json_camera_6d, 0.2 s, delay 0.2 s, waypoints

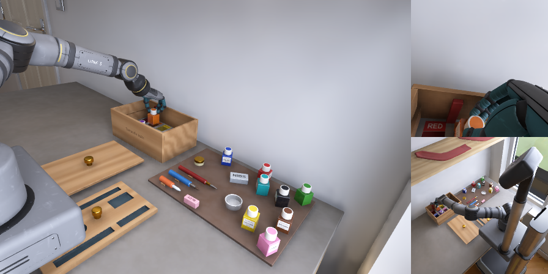R -198 -106 975, -23 64 73, 93 -8 36, 16, tips 13 24 105, 18 52 106, 3 55 105. Base. Camera 472, 9 -88 -46
{"arm": {"position": [-0.198, -0.106, 0.975], "rotation": [-0.289, -0.763, 0.578, 0.930, -0.082, 0.357], "gripper": 0.016, "thumb": [0.013, 0.024, 0.105], "index": [0.018, 0.052, 0.106], "middle": [0.003, 0.055, 0.105]}, "base": [0.000, 0.000, 0.000]}

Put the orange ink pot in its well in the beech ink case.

{"arm": {"position": [-0.199, -0.104, 0.976], "rotation": [-0.289, -0.763, 0.578, 0.930, -0.082, 0.357], "gripper": 0.002, "thumb": [0.014, 0.038, 0.101], "index": [0.017, 0.043, 0.103], "middle": [0.004, 0.050, 0.104]}, "base": [0.000, 0.000, 0.000]}
